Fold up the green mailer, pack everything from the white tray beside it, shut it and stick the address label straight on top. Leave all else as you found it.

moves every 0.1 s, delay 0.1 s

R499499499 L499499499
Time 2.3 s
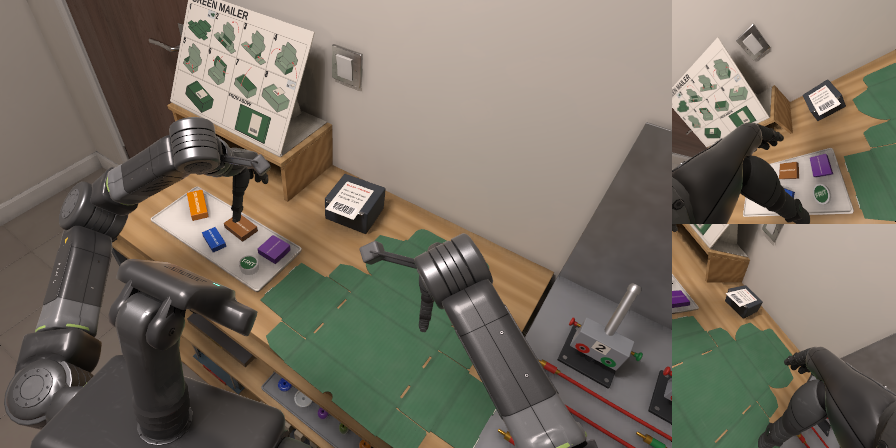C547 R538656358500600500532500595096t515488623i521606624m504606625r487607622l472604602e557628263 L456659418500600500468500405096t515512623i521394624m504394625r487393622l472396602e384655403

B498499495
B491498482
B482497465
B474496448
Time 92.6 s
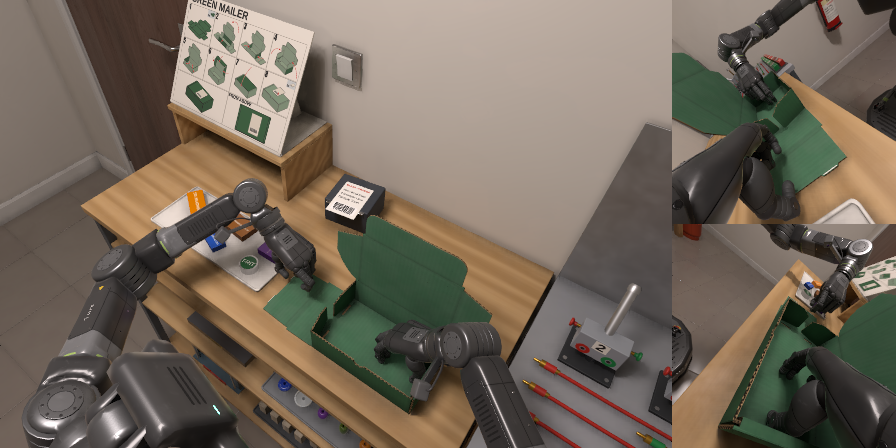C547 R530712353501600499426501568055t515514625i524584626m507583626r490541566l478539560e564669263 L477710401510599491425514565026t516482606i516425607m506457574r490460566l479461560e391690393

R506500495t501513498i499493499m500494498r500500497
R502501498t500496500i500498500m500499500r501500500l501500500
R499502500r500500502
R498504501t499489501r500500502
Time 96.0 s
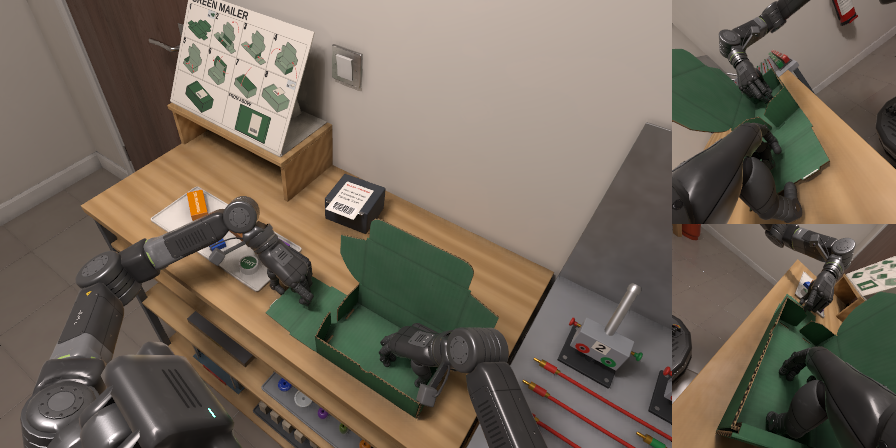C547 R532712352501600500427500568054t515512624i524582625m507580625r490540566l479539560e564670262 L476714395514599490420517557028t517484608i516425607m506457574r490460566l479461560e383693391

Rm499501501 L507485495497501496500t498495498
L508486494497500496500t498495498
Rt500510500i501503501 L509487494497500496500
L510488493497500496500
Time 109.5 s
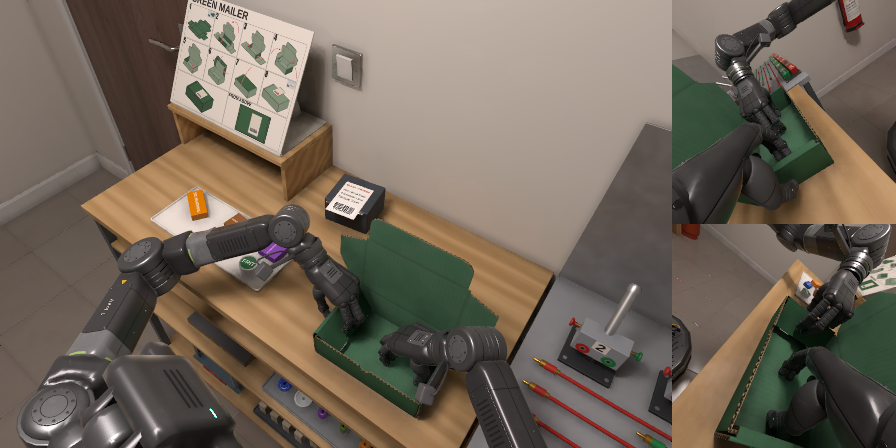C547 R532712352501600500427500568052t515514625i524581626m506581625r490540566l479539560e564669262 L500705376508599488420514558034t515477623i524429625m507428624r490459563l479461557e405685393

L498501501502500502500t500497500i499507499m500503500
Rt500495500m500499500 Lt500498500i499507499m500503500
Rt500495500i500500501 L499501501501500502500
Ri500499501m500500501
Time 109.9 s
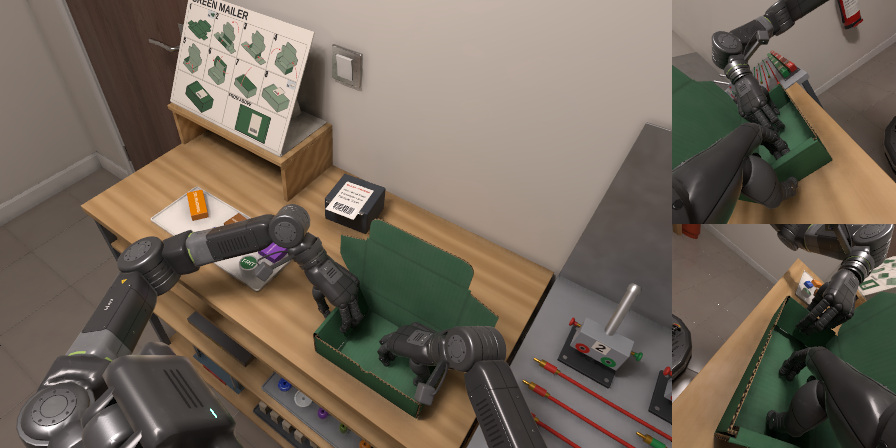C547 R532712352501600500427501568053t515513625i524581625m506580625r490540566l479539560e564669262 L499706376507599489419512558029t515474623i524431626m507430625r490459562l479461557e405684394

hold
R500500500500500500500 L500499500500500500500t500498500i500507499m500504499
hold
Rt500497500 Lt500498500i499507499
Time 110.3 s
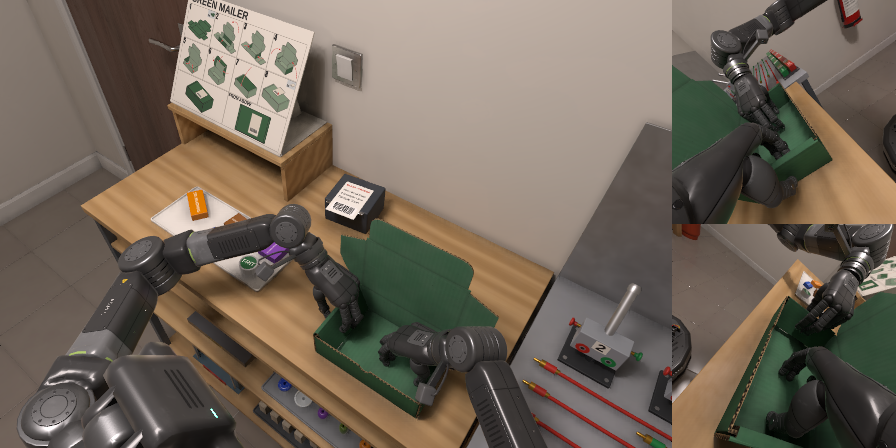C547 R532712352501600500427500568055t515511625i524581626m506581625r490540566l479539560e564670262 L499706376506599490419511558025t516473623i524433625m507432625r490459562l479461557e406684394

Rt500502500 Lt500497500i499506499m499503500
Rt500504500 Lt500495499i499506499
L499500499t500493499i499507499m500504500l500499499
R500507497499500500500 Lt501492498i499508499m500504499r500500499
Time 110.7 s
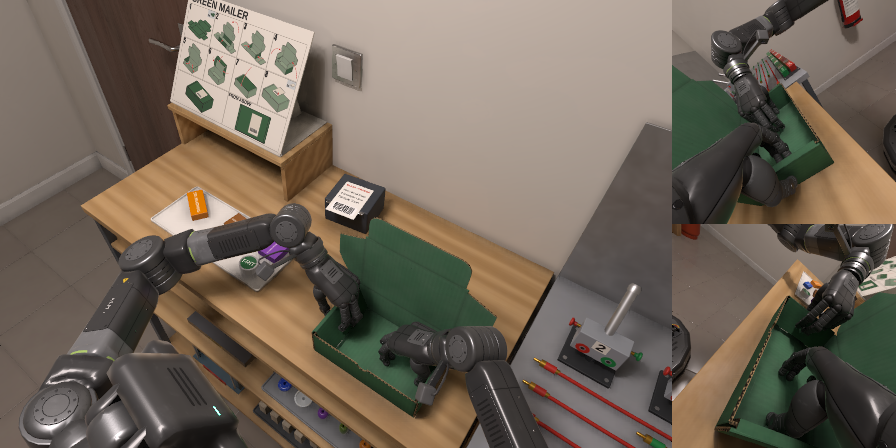C547 R532712353501600501427500568054t515512625i524581626m506581626r490540566l479539560e564670262 L499706377506599490419511558022t515472624i524435626m506434625r490459562l479461557e406684394

R500514496 L499501500500500501500t501490497i499508498m500505498
R501515496 Lt501489497i499509498m500505498l500500499
R501516496m500499500 L500500500501500502500t501488497r499499499
L500500499501500502500t502488497i499508498m500504499l500500499
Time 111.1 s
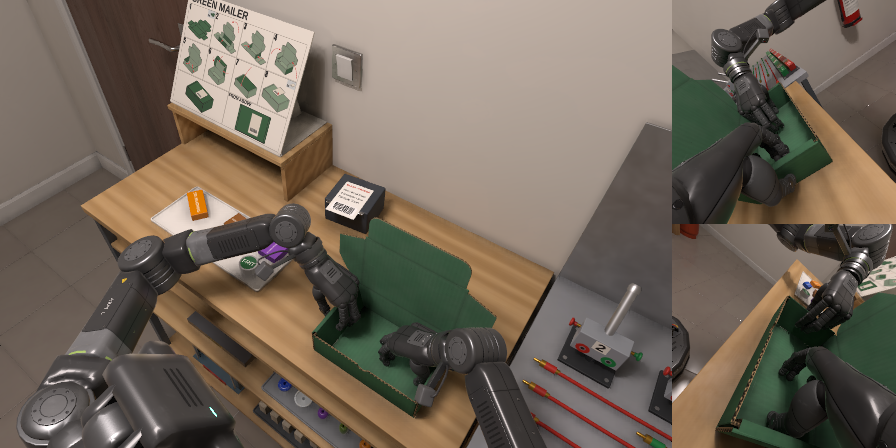C547 R532712352501600501427500568053t514513624i524581625m506581625r490540566l479539560e564670262 L499706377505599490419510558015t515469623i523439625m506439624r490459561l479460556e406684394

Lt502487496i499508497m500504499r500500499
Rt501501500 L501499499501500501500t502486496i499508497m500504499r500500499l500500499
Ri500499500m500498500 Lt502485495i499508497m500504499r500500499
R501515497498499500500 Lt502484495i499508498r500500499l500500499
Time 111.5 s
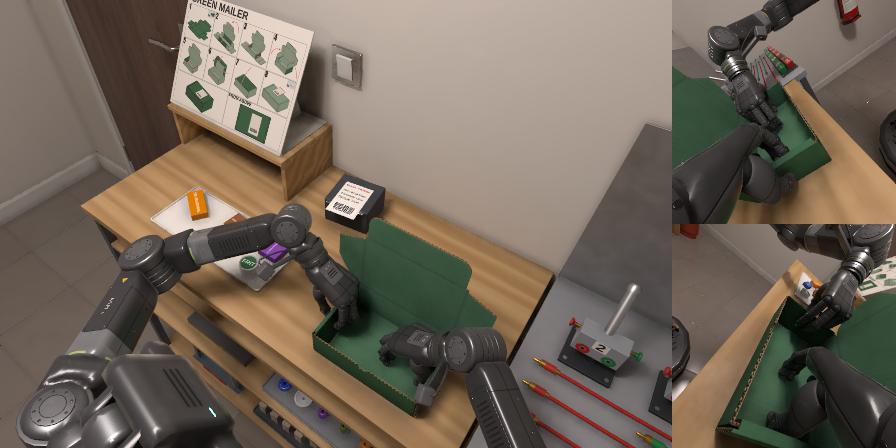C547 R532712352501600501427500568053t514513624i524581625m506581625r490540566l479539560e564670262 L499706377503600492419507558010t515467623i523443624m506442623r490458560l478460555e406683394

Lt502483494m499504499r500500499
R501515496t502502500 Lt502482494i499509497m499505499r500500499l501499499
Lt503480493i498510496m500506498
Lt503478492i498511496m500506498r500499499l500499499
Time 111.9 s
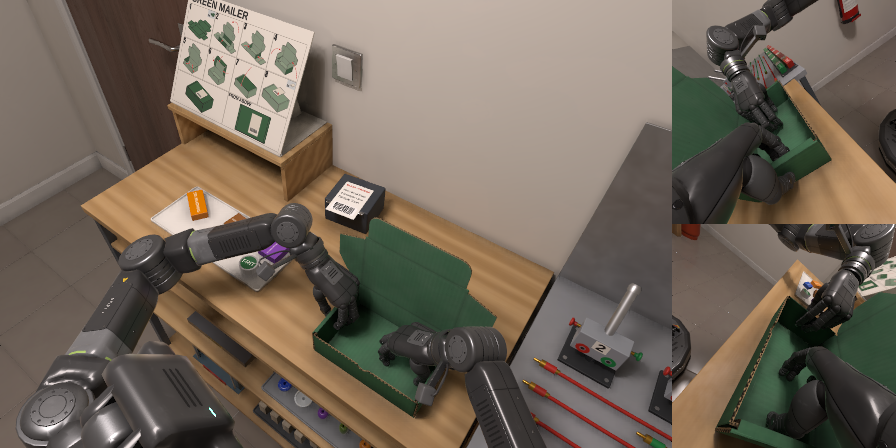C547 R532712353501600501427500568053t514512624i523580625m506580625r490540566l479539560e564670262 L499706377503600492419507558008t515466623i524443625m506443624r490458559l479459554e407683394

Lt503477491i498512496m500506497r500499499
Rt502503500 Lt503476491m499505498r500500499l500500499
Rt502503501 L502499498499500499500t503476490i498511496m500506498r500500499
L501498498497500496500t503475489r500500499
Rt502504501i501500501 L501498499495500494500t503474488i498512495m500507497r500499499l500500499
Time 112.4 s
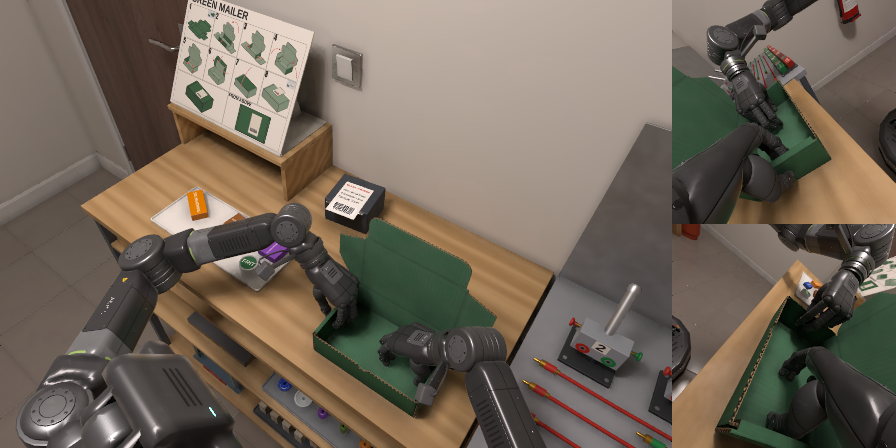C547 R532712353501600501427500568053t515512624i523580625m506580625r490540566l479539560e564670262 L498706377503600492419508558004t515464623i523446625m506445623r490458558l478459552e407683394

L501498499495500493500t503473488r500499499
hold
Ri501499500 L502498497501500500500
Rt502503500m501500500 L503499497503500504500
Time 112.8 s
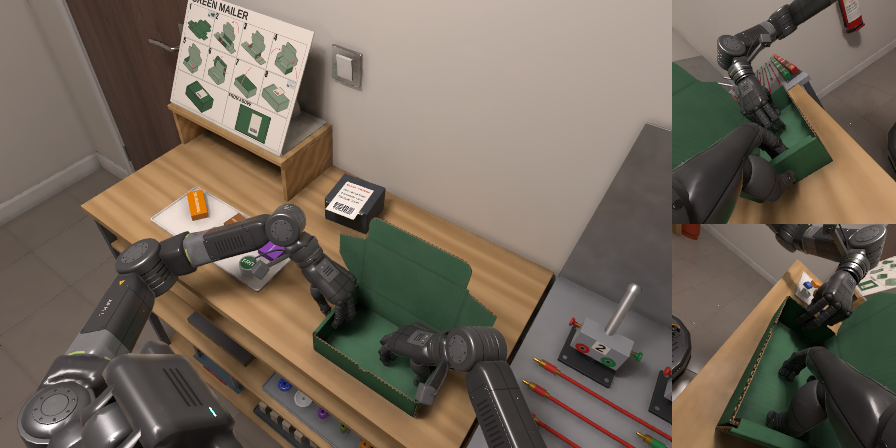C547 R532712352501600501427500568052t515513625i524581626m506580625r490540566l479539560e564670262 L498706377510599487420516557004t515464623i525446625m507445624r490457557l478459552e404686393

L503499496504500506500
L503499497504500506500
Ri500498501
hold
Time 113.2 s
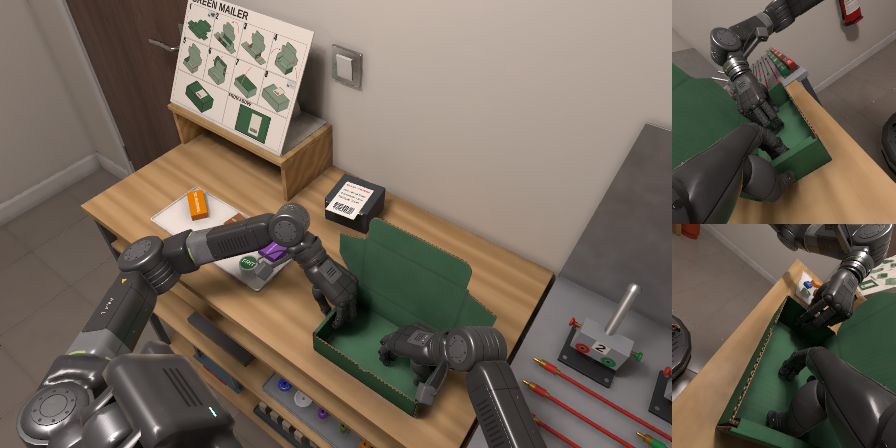C547 R532712352501600500427500568052t515514625i524581625m507579625r490540566l479539560e564670262 L498706377504600491419508558004t515464623i525446625m507445624r490457557l478459552e406684394

Ri500497501m500501501
hold
Rt503503500i501497500m499501500 Lt503476490m499506497r500500499l500499499
L500503499t502481492i497509496m499503498
L499507499t502484494i497507497m499502499
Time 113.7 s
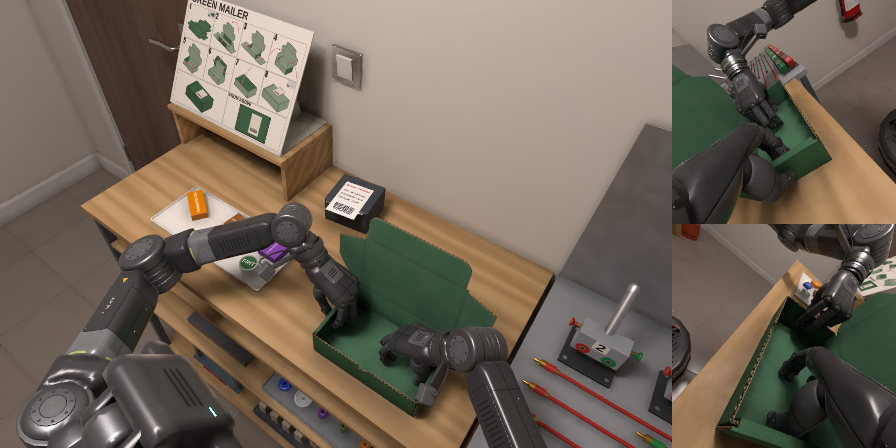C547 R532712352500600501427500568052t515513625i524581626m507580625r490540566l479539560e564670262 L499706377502600492418507558004t515465623i525446625m506445624r490457556l478458551e407683394

L499510500500501500500t502486495i497506498m500501500
Rt503503499m500501500 L499512500t502488496i498506498m500501500
L500514500t502489497
L500515499t501491498m500503499
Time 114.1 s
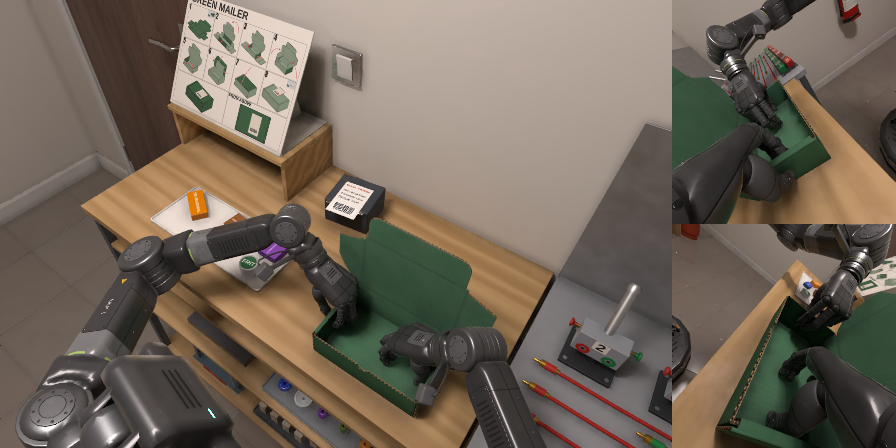C547 R532712352500600501427500568053t515513624i524581625m506580625r490540566l479539560e564670262 L498706377504600492419508558005t515464623i523445625m506444624r490456556l478458551e406684393

Li499506498m500502499
L499514500t501491497
Rt503504500 L499514500i499505498
Lt500491497
hold
L499515500
L499517500
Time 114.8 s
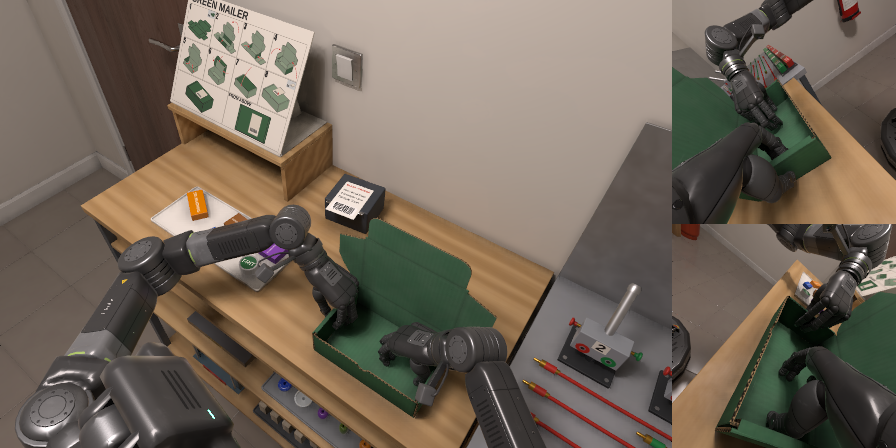C547 R532712352500600501427500568053t515513624i524580625m506580625r490540566l479539560e564670262 L499707377504600493419508559005t516466623i523446625m506445623r490456555l478458550e406684393

L499518500t500492498
Rm500501501 L499519500
L498520500
hold
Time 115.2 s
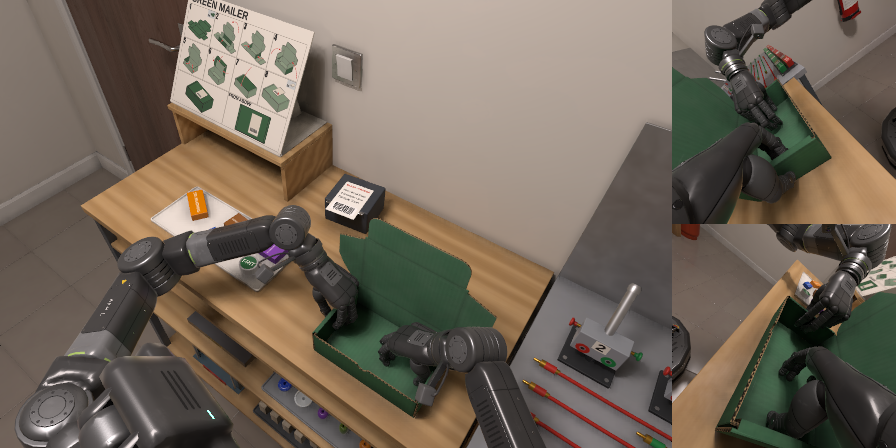C547 R532712352500600501427500568053t515513624i524580625m506580625r490540566l479539560e564670262 L499707377505600493419508559006t516466623i523446625m506445623r490456554l478458550e406684393

L498519500i499504499
Rt504504500
hold
Rm501501501
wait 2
R498497499498498500500i500497500 L498513501t500495499i500502499r500500501
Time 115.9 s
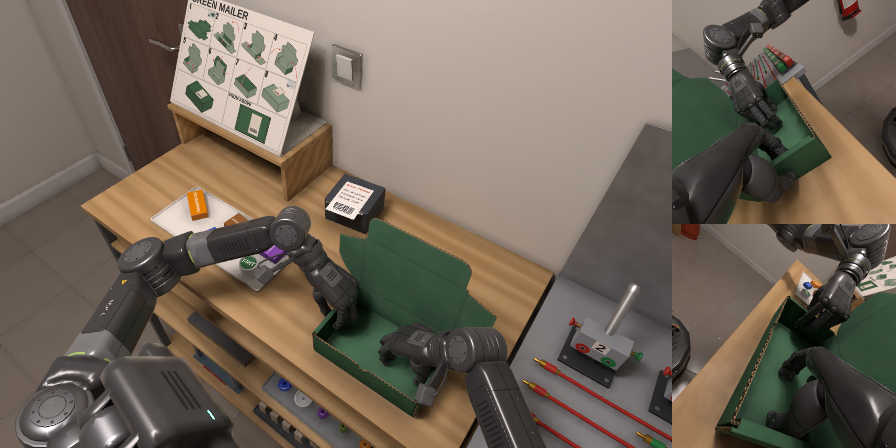C547 R532712352501600501427500568052t515513624i524581625m506581625r490540566l479539560e564670262 L499707377505600494419508559006t516466624i523446625m506445623r490457554l478458550e406684393

R494479501498497500500e497487507 L498507501498501503500t500499500i500501500m500501500
R491460505499496500500t501502501i500497500e495479511 L498502501t500501500i500499500m500499500r500500501
R491448506501496500500t498498500i500501500m500499499e493474512 L498498501t500501500i500498500m500498500r500500501e501496500
R496454502500501503500t497497500i500502500m499499499 L498495501t500502500i500498500m500497500e500495500
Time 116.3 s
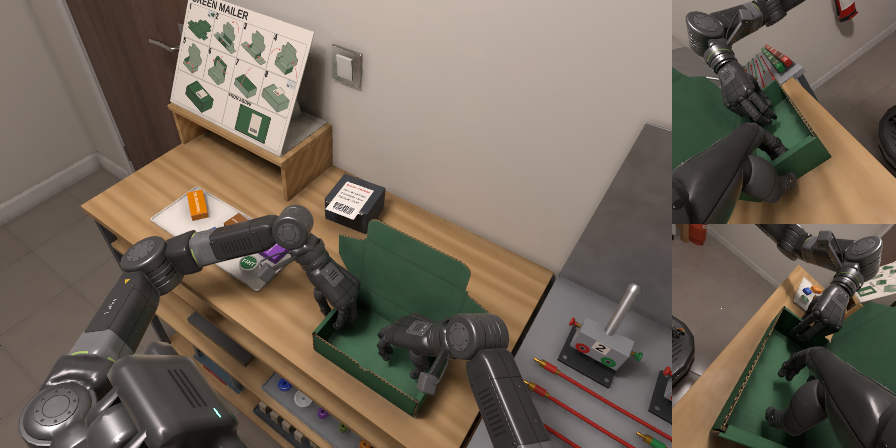C547 R530703353500600499424501565048t518517625i524578625m507581626r490540566l479539560e563667264 L499707377503600493420506560008t516468624i523445625m506445623r490456555l478458550e407684394

R504461497499507506500 L498489500t500503500i500497500m500497500
R512475492499513509500 L499475499t500508500i500488500m500490501r500501502l500501501
R517487489499516510500t499499500i500501500 L502462497t500513500i500483500m500484501r500502506l501503503
R519495487499518511500 L512461489501499501500t500517500i500480500m500481501r500502504l501502506
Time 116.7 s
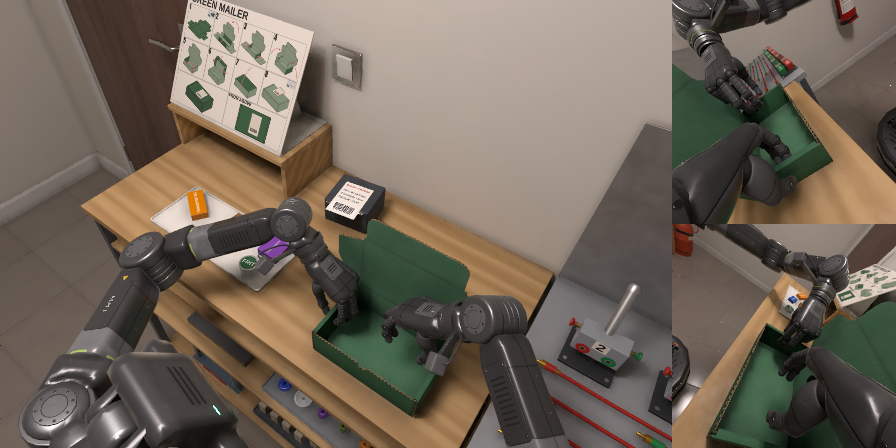C547 R532690352492600499431495573051t516514624i524580625m506580625r490540566l479539560e563661264 L498701378503600492420507559021t516473624i523437625m506437624r490457556l478459551e407681394

R519497487498519511500 L524471479503499501500t499519500i500481500m500481501r500502506l501501504
R519497487499519511500 L536486470505498502500t499518500i500482500m500482501r499500504e538481492
R519497487499518511500 L540499467506497502500t500511500r499500504l500500502
R518497487499518511500 L532516473505498502500t500504500r500500502
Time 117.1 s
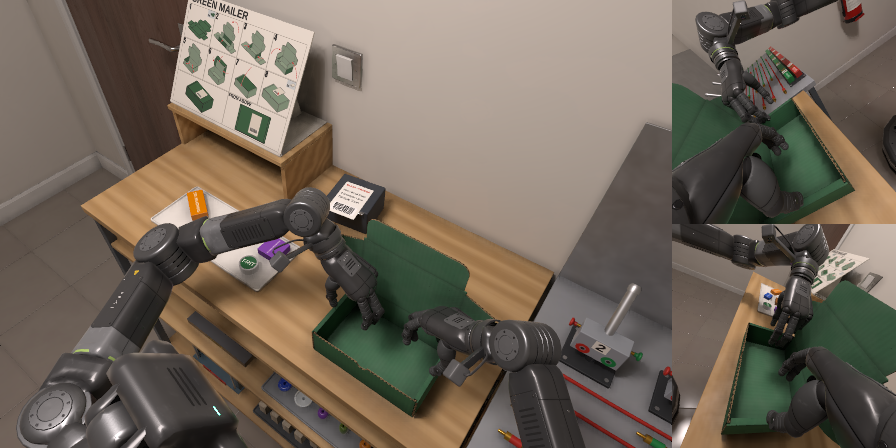C547 R539688348478598501452488587052t515514624i524580625m506580625r490540566l479539560e565663254 L508691370501600496419503558068t515495624i523413625m506413625r490459563l478460556e417674392

R518497487498518511500 L519530483503499501500r500500502
R517497488498519511500e501501474 L507539494r500500502l500500502
R517497488498519511500 L501541499
R517496487499519511500 L498537501r500501501l501500501
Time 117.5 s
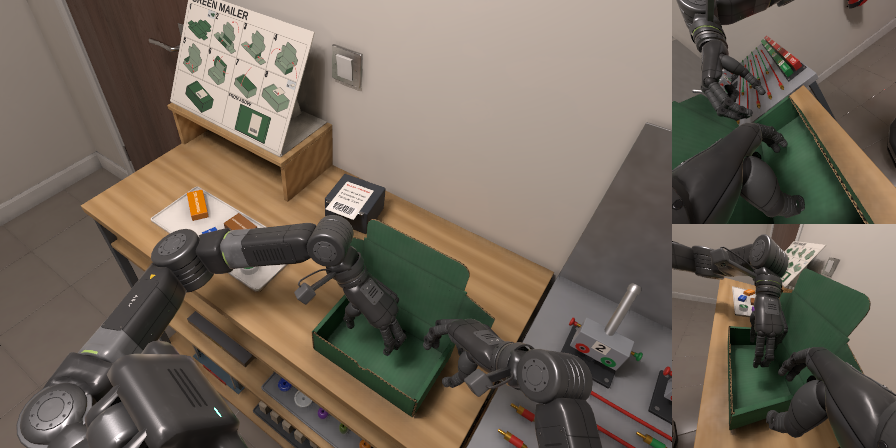C547 R545687343465593506476485596052t515514624i524580625m506580625r490540566l479539560e566665244 L516702364499600500418499557073t515497624i523409625m506410626r490459565l478460558e425675390

R518497487499518511500 L498533500l501500501
R518497488499518511500 L499525500
R518496489498518511500 L499519499
R518496490498518511500 L498512500
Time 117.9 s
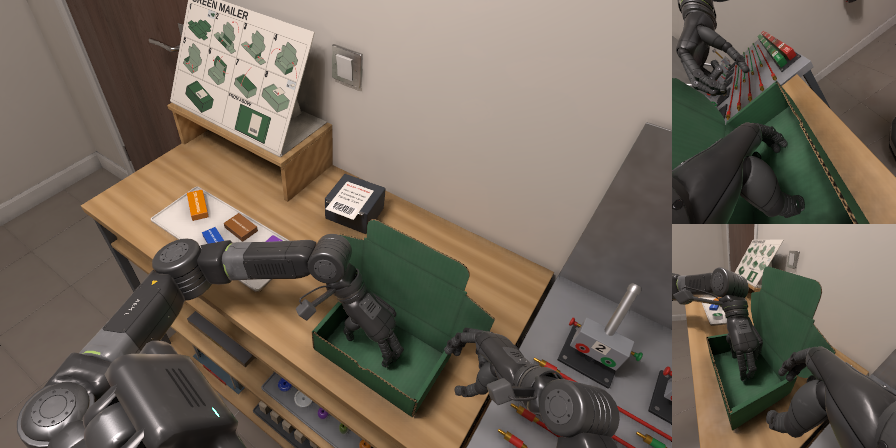C547 R552686339454588515502485599052t515514624i524580625m506580625r490540566l479539560e566666234 L516712364500600500418500557072t515497624i523409625m506411625r490460566l479460560e423682390

R519495492499519511500 Lm500498501
R520495496499519511500
R521493499498519511500 Li501500500m500497501
R522490504498518510500 Lt501500500
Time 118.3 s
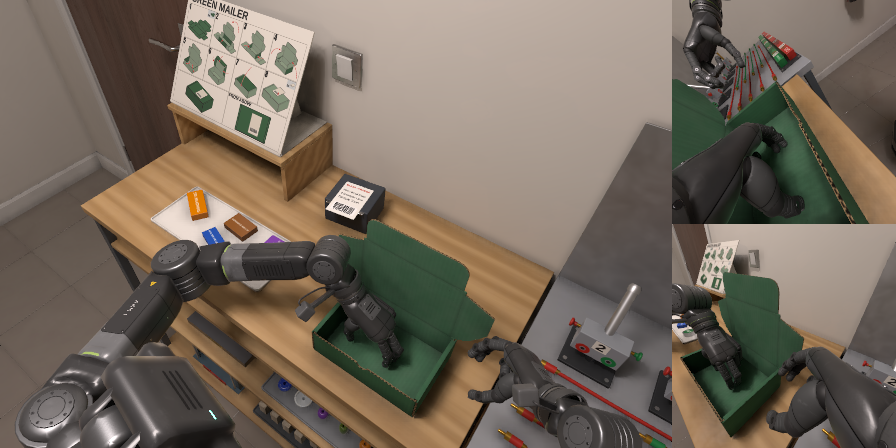C547 R559684337447581525528489595052t515514624i524580625m506580625r490540566l479539560e565666227 L516713364501600500418501557072t514497624i523410625m506411625r490460566l479460560e423683390

R523488509499518510500 Lm500496501
R523487516499518510500e501490510
R521488522499518510500 Lt501499501e499501501
R508498524499513507500 Lm500495501
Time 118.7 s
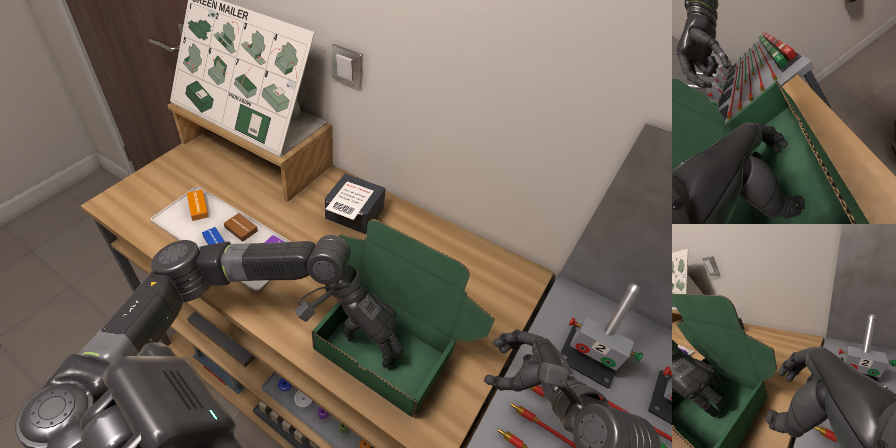C547 R568679341443573537551496586052t515514624i524580625m506580625r490540566l479539560e565665227 L516713364501600500418501557072t515498624i524410625m506411625r490460566l479460560e423683390

R492511523499508504500 Lm500495502
R480522521
R477522518 L498511500500500501500m500494502
R484514512
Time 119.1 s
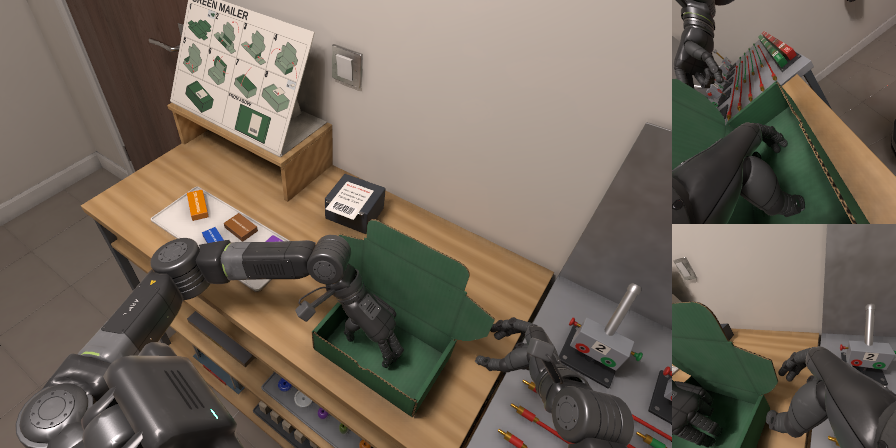C547 R565684350443571542559500580052t515514624i524580625m506580625r490540566l479539560e566663233 L516712364500600500418500557072t515497625i524409625m507411625r490460566l479460560e423682390

R492506505
R498500501501500500500 Lm499493502
hold
Lm499492502
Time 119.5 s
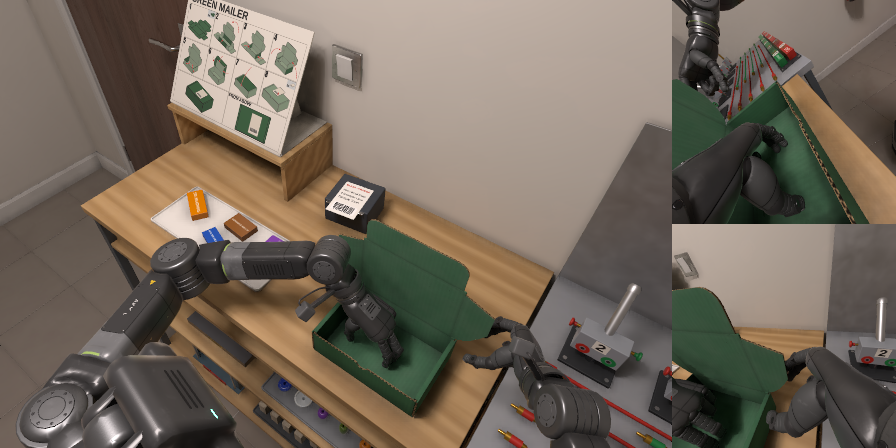C547 R562686352443571542559500580052t515514624i524580625m506580625r490540566l479539560e566664234 L516712364501600500418500557072t515497625i524409625m507411625r490460566l479460560e423682390

hold
Lm499491502
hold
R500499501 Lt502500500m499490501
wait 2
Lm499490501
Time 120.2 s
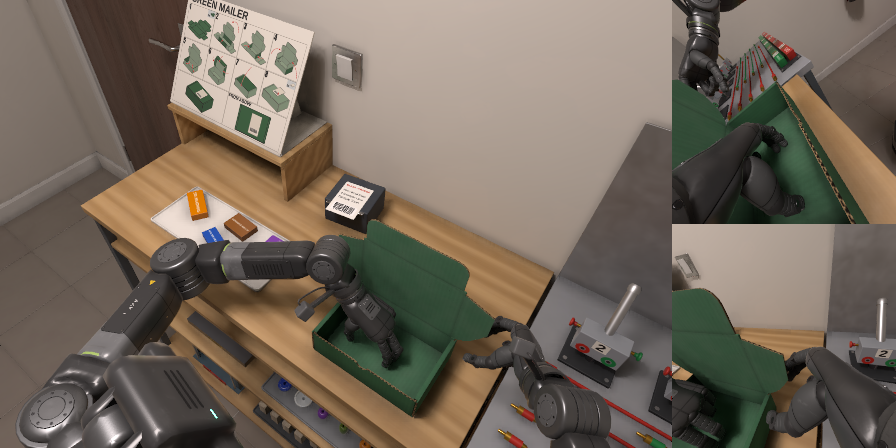C547 R562686352443571542559500581052t515514624i524580625m506580625r490540566l479539560e566664234 L516712364501600500418501557072t515497624i524409625m506411625r490460566l479460560e423682390

Lt502500500
Lm499489501
R497499497
R492499490
R487499485500502500500 Lm499489501
R484500482500505500500
R481502484500508500500 L498511500
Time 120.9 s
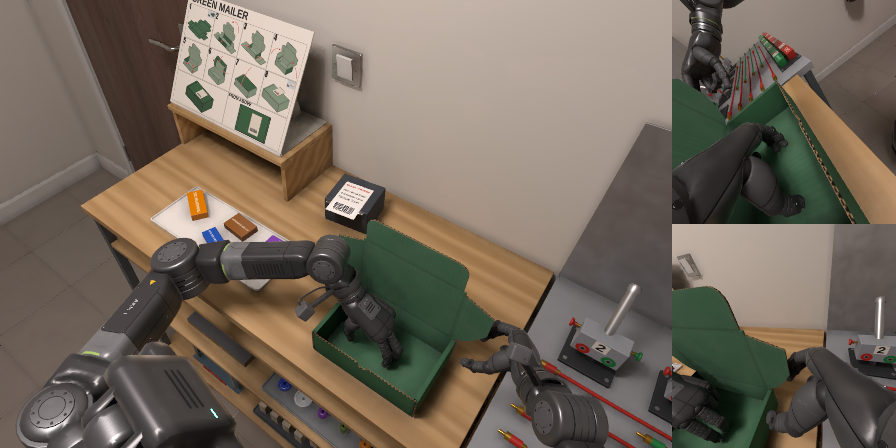C547 R560686349443571543560500580052t515514624i524581625m506580625r490540566l479539560e565664231 L516712364501600500418501557072t515497624i524409625m506409625r490460566l479460560e423682390

R479503485499509500500e496495481
R476504489499510500500i499496500e496493487 Lt502501500
R474503495499511500500e497491495 Lm500491502
R473500502500513500500i499493500
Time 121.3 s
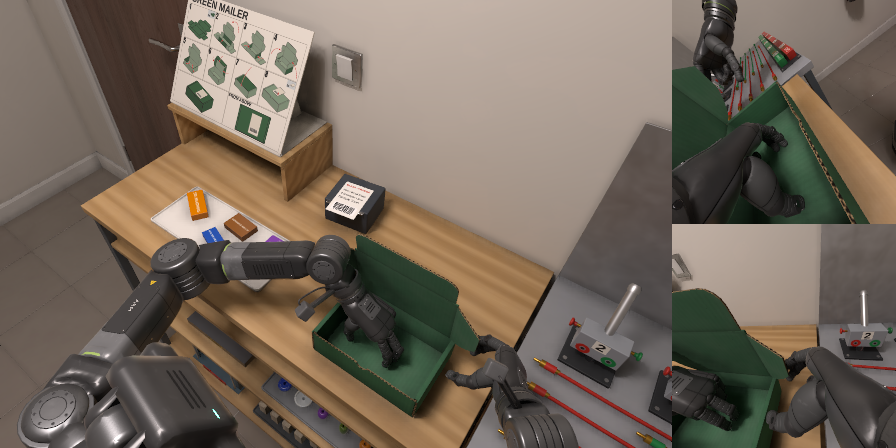C547 R554687343449571549569500572054t515514624i524585625m506581625r490540566l479539560e564663224 L516713364501600500418501557073t515497624i524409625m506408625r490460566l479460560e423682391

R472498508500516500500i500493500
R473496516500518500500i500493499
R475494523500520500500i501493499
R479493528500519500500 Lt501500500
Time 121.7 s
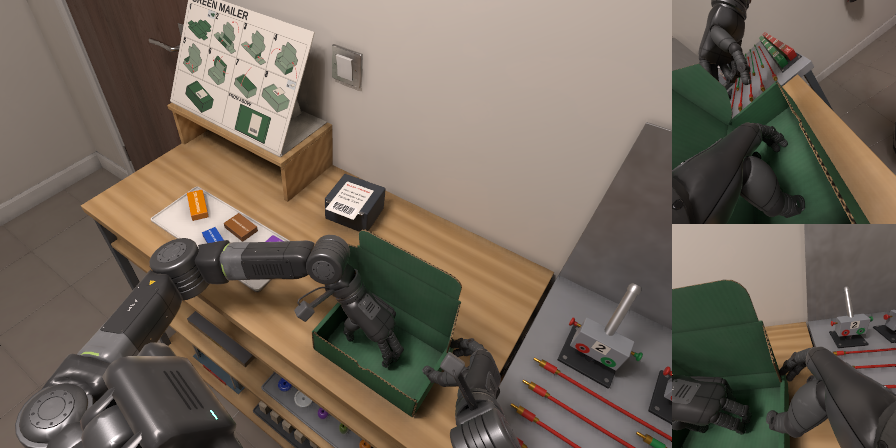C547 R545687345460571558582500557053t515513624i523582625m506581625r490540566l479539560e564659227 L516712364502600500418501557073t515497624i524409625m506409625r490460566l479460560e422682390

R483494530500518500500e497479552
R489497531500514500500i501497500 Lm500491501
R495499529500510500500i501499501
R500501526500505500500i501501501
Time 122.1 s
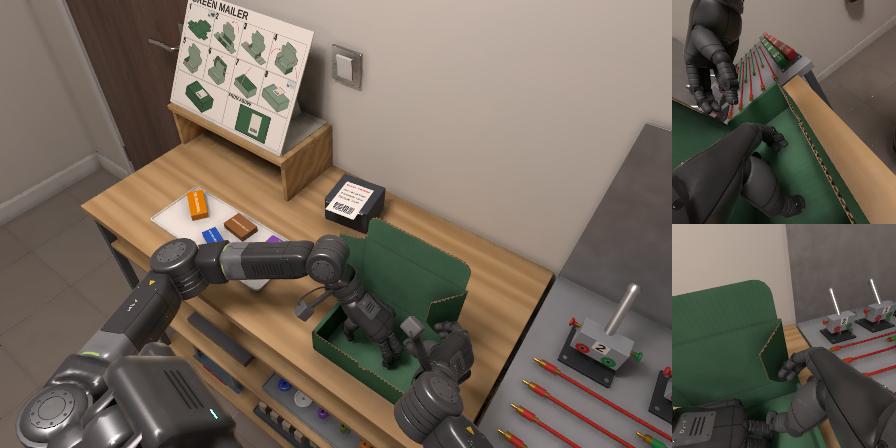C547 R539685356475571566593500536050t515513624i523576625m506581625r490540566l479539560e564652245 L516712364502600500418501557073t515497624i524409625m506408626r490460566l479460560e422682391

R504502521i501503501 Lm500492501
R505502515i501504500 Lt501501501
R504502509i501505500 Lm500493501
R500500496500498500500i500505500 Lt501502501
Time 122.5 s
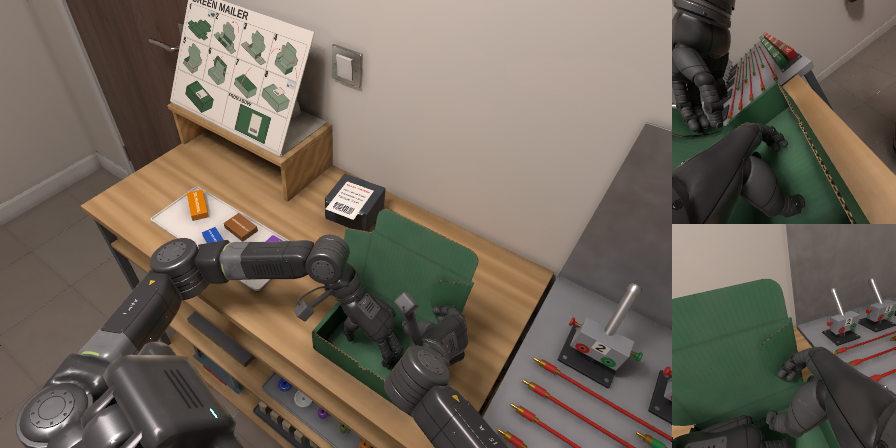C547 R540686364478571567595500532050t515513624i524576625m506580625r490540566l479539560e563651253 L516712364501600500417501556073t515496624i524409625m506408625r490460566l479460560e422682391

R494498477500494500500i500505500 Lt501502500
R496498462500490500500i500506500e506507455 Lm500496501
R504500458500485500500e505512444 Lt500497500i499503500m500502500r500500499l500500499
R515502463499482500500e502515443 Lt500491500i499505500m500505499r500500497l500500497
